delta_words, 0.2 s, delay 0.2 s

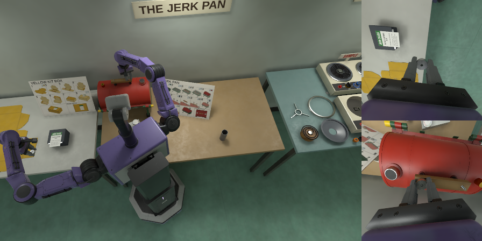R -381 1243 1043, 0 100 0, -91 0 -41, 26. L -909 1264 481, 0 100 0, 1 0 -100, 27. Base. Camera 1591, 0 88 48, 100 0 0

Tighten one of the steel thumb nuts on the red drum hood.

R right 0 cw 1 open 12 L right 0 close 27
